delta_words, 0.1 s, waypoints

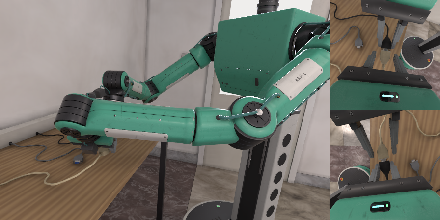R -168 276 600, -2 92 -40, -100 1 7, 30. L -171 275 554, 5 70 71, 100 0 -7, 52. Camera 1169, 2 25 97, 100 -6 0

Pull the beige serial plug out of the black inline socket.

R down 1 near 1 close 11 L left 1 up 1 near 1 ccw 1 close 33
